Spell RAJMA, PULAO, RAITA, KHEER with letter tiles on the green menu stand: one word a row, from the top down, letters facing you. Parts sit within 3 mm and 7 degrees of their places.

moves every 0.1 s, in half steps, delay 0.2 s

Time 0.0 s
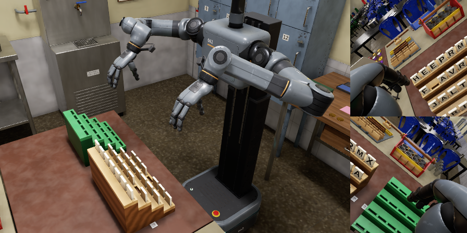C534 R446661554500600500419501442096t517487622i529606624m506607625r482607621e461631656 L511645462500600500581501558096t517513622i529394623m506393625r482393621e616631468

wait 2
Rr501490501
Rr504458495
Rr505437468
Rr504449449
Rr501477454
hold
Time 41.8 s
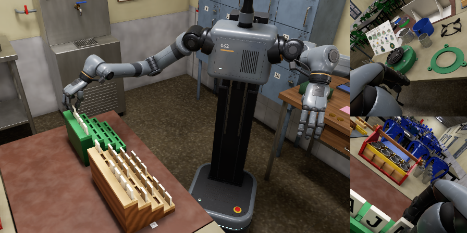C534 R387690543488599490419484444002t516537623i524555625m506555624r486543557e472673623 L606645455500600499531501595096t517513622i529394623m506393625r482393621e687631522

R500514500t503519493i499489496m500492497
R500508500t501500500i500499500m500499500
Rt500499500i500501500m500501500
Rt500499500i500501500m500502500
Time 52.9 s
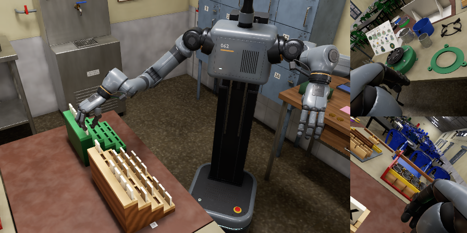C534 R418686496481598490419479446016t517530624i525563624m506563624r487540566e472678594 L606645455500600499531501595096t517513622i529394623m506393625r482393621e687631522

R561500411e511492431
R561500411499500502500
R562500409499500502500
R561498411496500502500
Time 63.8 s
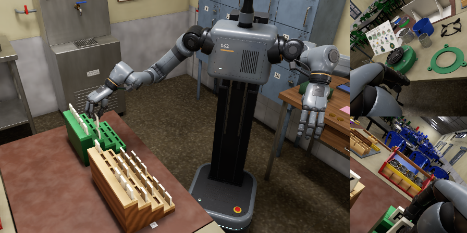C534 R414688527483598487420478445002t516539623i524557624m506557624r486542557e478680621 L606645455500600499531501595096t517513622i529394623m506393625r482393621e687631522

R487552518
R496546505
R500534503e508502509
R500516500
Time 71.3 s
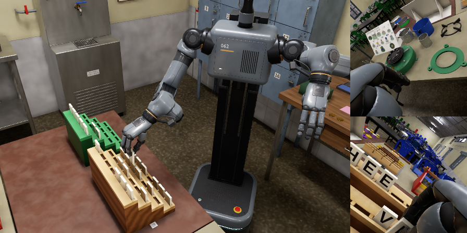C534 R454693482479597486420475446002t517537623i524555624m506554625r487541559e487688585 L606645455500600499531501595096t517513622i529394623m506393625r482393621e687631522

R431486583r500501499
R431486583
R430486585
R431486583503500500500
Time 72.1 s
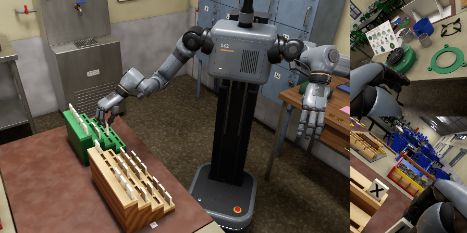C534 R425688516481597487420477445001t517537623i524555624m506554625r487542557e481685614 L606645455500600499531501595096t517513622i529394623m506393625r482393621e687631522

R433492580
R440508570
R453528557501500498500
R472544534
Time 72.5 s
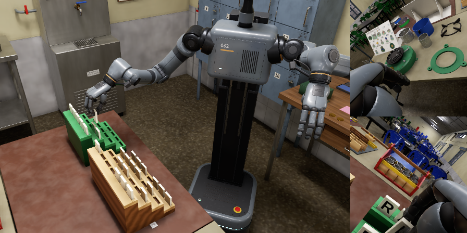C534 R411686534482597487420477445001t517537623i524555624m506554625r487542557e481682624 L606645455500600499531501595096t517513622i529394623m506393625r482393621e687631522

R485552516
R494546505
R500532500
R501518498
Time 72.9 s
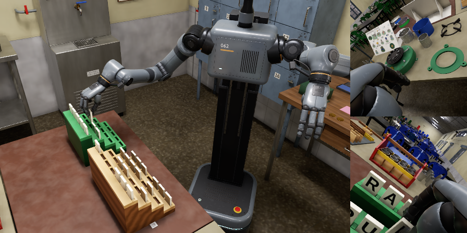C534 R405696541483598487420479444001t517537623i524555624m506554625r487542557e485683627 L606645455500600499531501595096t517513622i529394623m506393625r482393621e687631522

hold
hold
hold
hold
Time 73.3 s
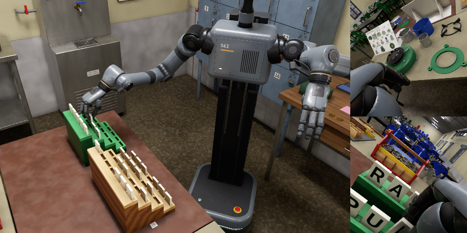C534 R405699541483598487420479444001t517537623i524555624m506554625r487542557e486684627 L606645455500600499531501595096t517513622i529394623m506393625r482393621e687631522

R500500500502494504500
R498502499505488506500
R498504499
R500506500
R500510500
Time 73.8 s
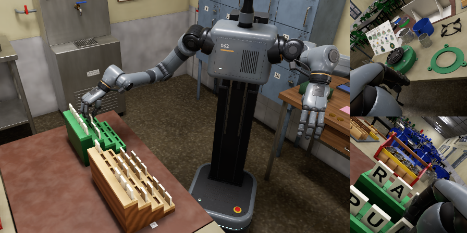C534 R405699541481597489423478440001t517537623i524555624m506554625r487542557e485683629 L606645455500600499531501595096t517513622i529394623m506393625r482393621e687631522

R500514500
R500518500
R500520500t503527488i499485493m500486492r500501499
R500512500t501510497i500495498m500495498r500501500
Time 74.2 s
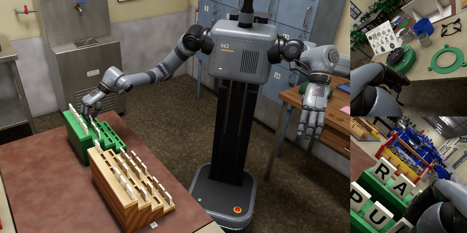C534 R405702541481597489423478440001t517537623i524555624m506554625r487542557e486684628 L606645455500600499531501595096t517513622i529394623m506393625r482393621e687631522

R500504500t500499500i500501500m500501500r500499500
Rt500499500i500501500m500501500r500499501
Rt500499500i500502500m500502500
Rt500499500i500502500m500502500
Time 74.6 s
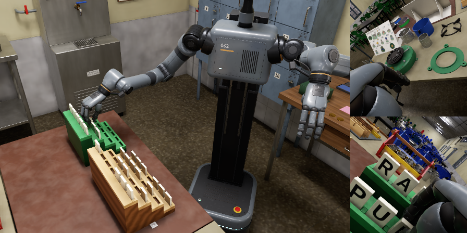C534 R405704541481597489423478440006t517534623i524557625m506556625r487542557e487684628 L606645455500600499531501595096t517513622i529394623m506393625r482393621e687631522

Rt500495500i501505500m500507500r500500501
Rt500494500i500505500m500507499r500499505
Rt500497500r500499505
Rr500499506
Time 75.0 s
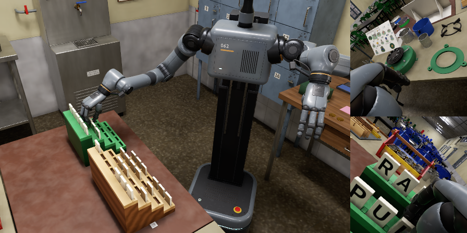C534 R405704541481597489423478440017t517529623i525562625m506562625r487541560e487684628 L606645455500600499531501595096t517513622i529394623m506393625r482393621e687631522

Rt500501500r500499505
R500498500
R500494500r500500502
R500482500
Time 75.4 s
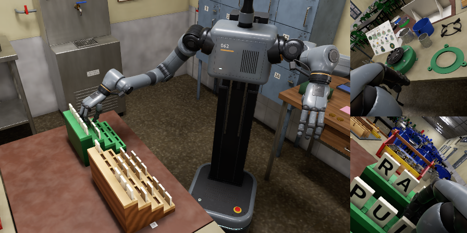C534 R405704541481597489423478440017t517530623i525563625m506564624r487540566e487684628 L606645455500600499531501595096t517513622i529394623m506393625r482393621e687631522

R500470500
R504468495
R511474488
R524484471
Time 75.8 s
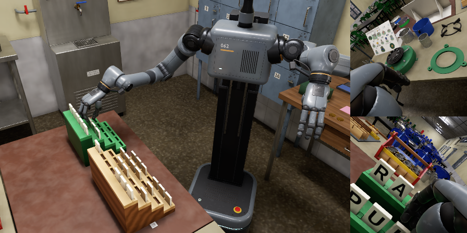C534 R405698540480597489423478440017t517530623i525563625m506564624r487540567e485683628 L606645455500600499531501595096t517513622i529394623m506393625r482393621e687631522

R541496451
R557504433500502500500
R567504420
R570504415499502502500
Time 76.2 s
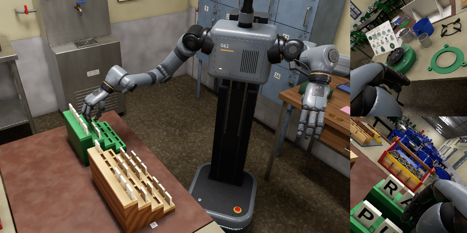C534 R413697530480597489423478440017t517530623i525563625m506564624r487540567e485685622 L606645455500600499531501595096t517513622i529394623m506393625r482393621e687631522

R570506415e503516445
R570506415498502499500e503512442
R570504415
R572504414
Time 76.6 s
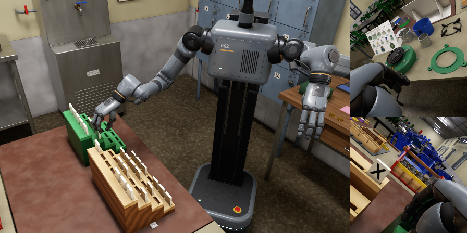C534 R428698511480597488422477442017t517530623i525563625m506564624r487540567e486689610 L606645455500600499531501595096t517513622i529394623m506393625r482393621e687631522

R572506414499502502500
R570506415
R572504416
R572504416498502499500
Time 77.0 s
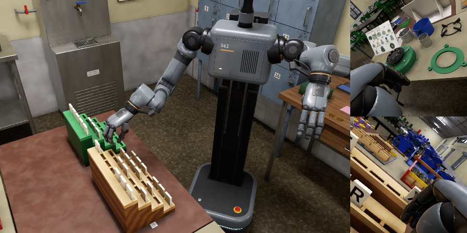C534 R444699492479597488421476443017t517530623i525563625m506564624r487540567e489691594 L606645455500600499531501595096t517513622i529394623m506393625r482393621e687631522

R570506415
R572504414497500500500e521490428
R570504415497500500500e521484431
R571504418497502500500e529482427
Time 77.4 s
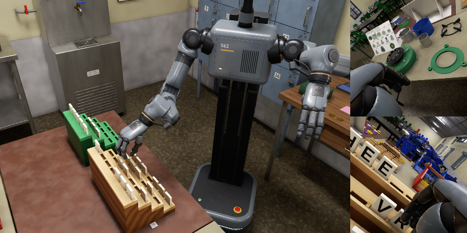C534 R459700473479597487421475444017t517530623i525563625m506564624r487540567e494690578 L606645455500600499531501595096t517513622i529394623m506393625r482393621e687631522

R570504420e532478427
R561508428e529478437
R548510441e513476452
R531522465498500499500e496482475
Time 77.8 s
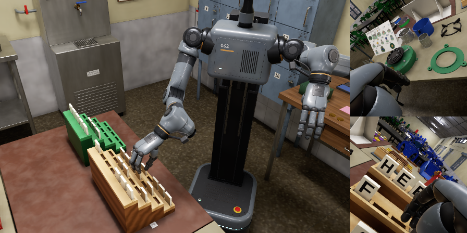C534 R475702454478597487420474445017t517530623i525563625m506564624r487540567e501685562 L606645455500600499531501595096t517513622i529394623m506393625r482393621e687631522

R512530484e494492491
R504526495
R501516498
R502508501500500500500
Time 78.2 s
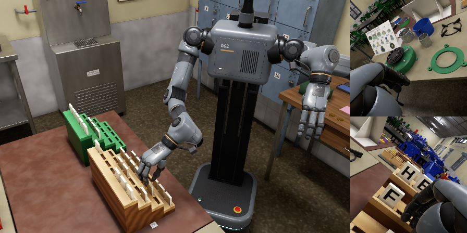C534 R478707451478597487420474446017t517530623i525563625m506564624r487540567e500683559 L606645455500600499531501595096t517513622i529394623m506393625r482393621e687631522

hold
hold
hold
R497514500
R497526500t500502500i500497500m500498500
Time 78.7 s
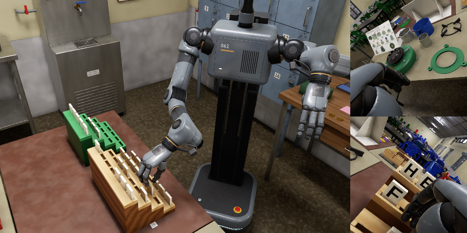C534 R478708451478597487420474446017t517530623i525563625m506564624r487540567e501683559 L606645455500600499531501595096t517513622i529394623m506393625r482393621e687631522

R497530500t500504500i500495500m500496500
R500526500t500504500i499495500m500496500
R500518500t500504500i499494500m500495500
Rt500504500i499494500m500495500
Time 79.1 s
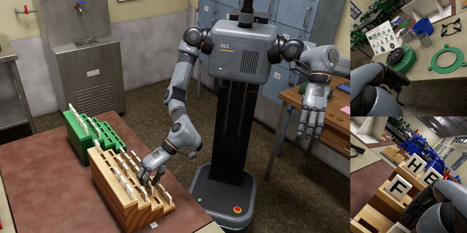C534 R478713451478597487420474446012t517532623i525560625m506561624r487540567e501684560 L606645455500600499531501595096t517513622i529394623m506393625r482393621e687631522

Rt500502500i499494499m500495500
R500498500t500499500i500499499m500495500
R500492500t501514495i499492497m500495497r500500499
R499480502t503529488i499486494m500490494r500500497
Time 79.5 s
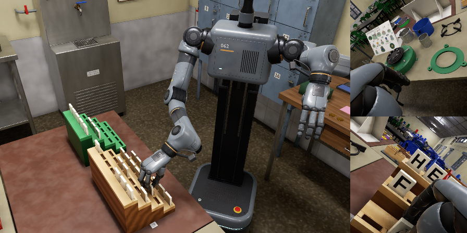C534 R478714451478597487420474446006t517533624i524555625m506556625r487540567e501684560 L606645455500600499531501595096t517513622i529394623m506393625r482393621e687631522

R498460503t505539480i498480491m500486490
R495446506t506537481m500485491r500500497
R486444519r500500497
R471452536r500500497
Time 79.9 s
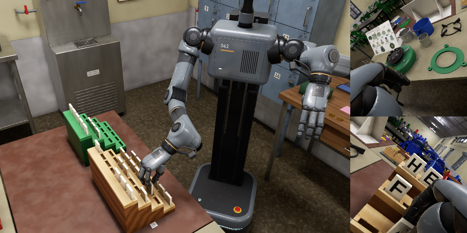C534 R477707451478597486420474446002t516537623i524555625m506555624r487540564e500683559 L606645455500600499531501595096t517513622i529394623m506393625r482393621e687631522

R453466557r500500497e466512542
R442478572e462516559
R434484578498500499500r500501497e466518567
R434486578500500497500e470516567
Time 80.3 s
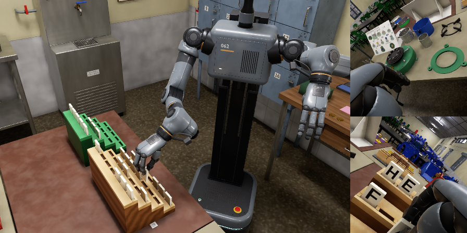C534 R470699460478597486420474446002t516537623i524555625m506555624r487540560e494686568 L606645454500600499531501595096t517513622i529394623m506393625r482393621e687631522

R436486580e472510569
R436486580r500501499
R436488580
R435488581
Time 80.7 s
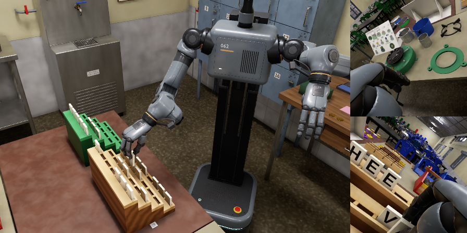C534 R456696478479597486420475446002t516537623i524555625m506555624r487541558e488689584 L606645455500600499531501595096t517513622i529394623m506393625r482393621e687631522

R432486582501500498500
R433486580
R436486580
R435486581e484490565
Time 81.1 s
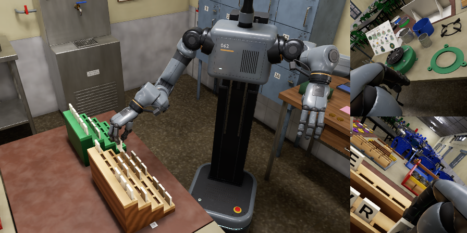C534 R442693496480597486420476445002t516537623i524555625m506555624r487542557e485689598 L606645455500600499531501595096t517513622i529394623m506393625r482393621e687631522

R435486581e485486564
R435486581501500498500
R435486581
R436486580
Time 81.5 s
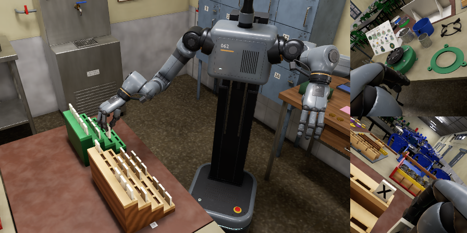C534 R428690514481597486420476445002t516537623i524555625m506555624r487542557e482686612 L606645455500600499531501595096t517513622i529394623m506393625r482393621e687631522

R436486580
R435488581
R436490580501500498500
R437494578t508535482i498479490r500501499
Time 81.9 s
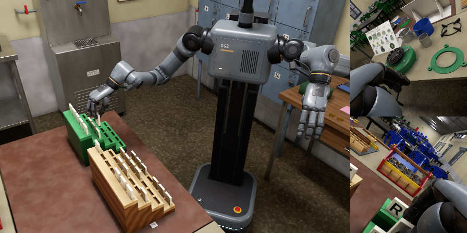C534 R412687534482597486420477445002t516537623i524555625m506555624r487542557e482683623 L606645455500600499531501595096t517513622i529394623m506393625r482393621e687631522

R446508567
R455526554
R473542533
R487552518
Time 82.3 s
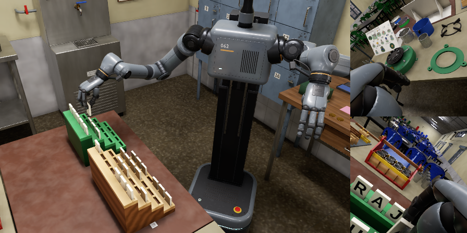C534 R400688548482598487420478445002t517537623i524555625m506555624r486543556e483681630 L606645455500600499531501595096t517513622i529394623m506393625r482393621e687631522

R496546505
R500532500
R500518500
hold
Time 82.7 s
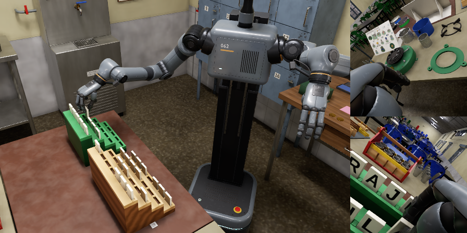C534 R398698550482598487420478445002t517537623i524555625m506555624r486543556e486683631 L606645455500600499531501595096t517513622i529394623m506393625r482393621e687631522

hold
hold
R500504500498500499500
R499510502497498498500
R498514503
